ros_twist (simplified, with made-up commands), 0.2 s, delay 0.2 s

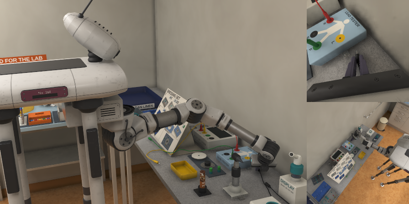R 914 20 22, 24 63 -74, 93 -37 -1, 11. Base. Camera -29 -1261 836, 30 91 -29, 95 -32 -3

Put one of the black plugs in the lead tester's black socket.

twist: {linear: {x: -0.052, y: 0.038, z: 0.165}, angular: {x: -0.51, y: 0.18, z: 0.34}}
gripper: {position: 0.000}
cmd_vel: {linear: {x: 0.000, y: 0.000}, angular: {z: 0.00}}
